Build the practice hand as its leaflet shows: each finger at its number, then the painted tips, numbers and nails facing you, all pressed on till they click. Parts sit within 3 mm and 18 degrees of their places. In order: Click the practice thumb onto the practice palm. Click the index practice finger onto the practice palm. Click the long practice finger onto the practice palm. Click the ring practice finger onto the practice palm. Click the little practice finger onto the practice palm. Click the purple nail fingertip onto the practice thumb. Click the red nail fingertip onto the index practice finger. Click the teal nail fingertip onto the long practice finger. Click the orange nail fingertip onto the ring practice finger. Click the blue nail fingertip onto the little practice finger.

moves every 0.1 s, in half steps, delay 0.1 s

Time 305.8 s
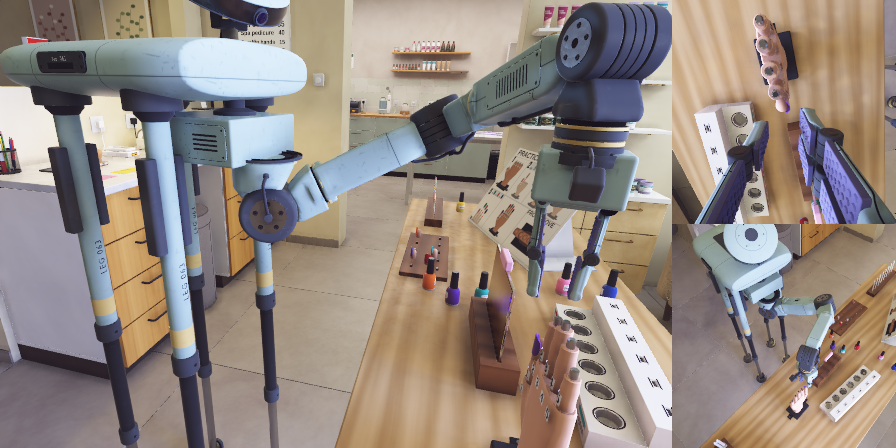C520 R564545351500600500409500542029e548513435

R487456588500472500500
R487480602500472500500
R487496607501472501500
R490508610501470501500
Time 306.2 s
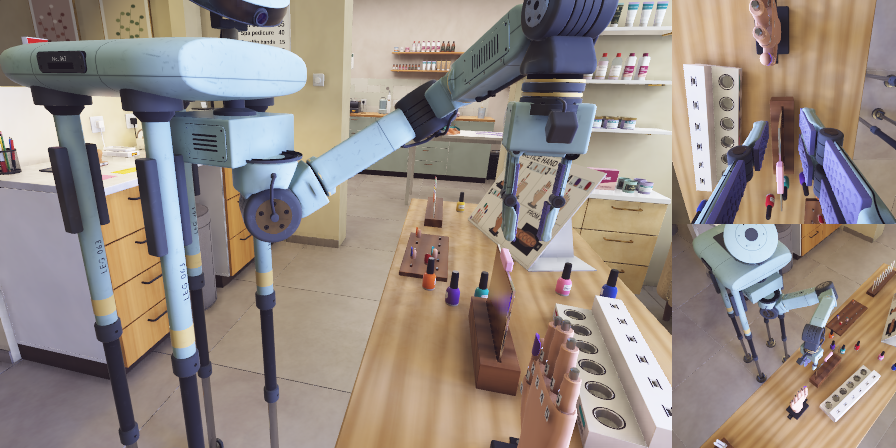C520 R561539371501600499403501522029e542510454

R493518607501472501500
R494526606501472501500
R496530605501470501500
R497534606501470501500
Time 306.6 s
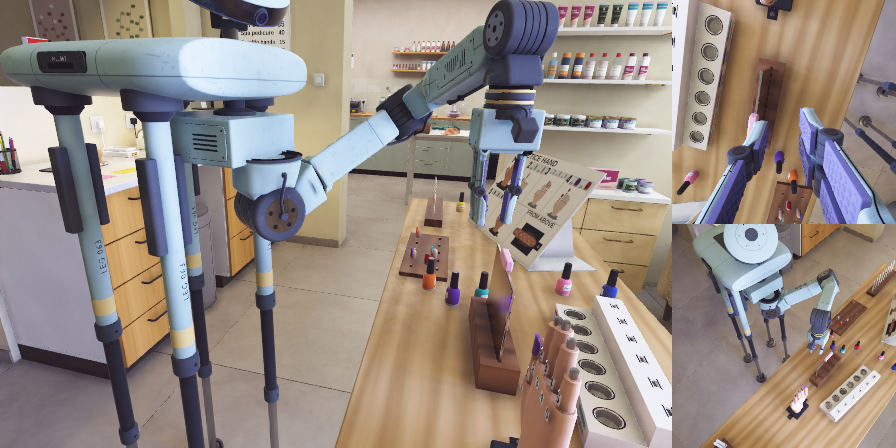C520 R559544394501600499400501501029e535513476

R499538605501472501500
R500540603501472501500
R500540600501472501500
R501544602501470501500
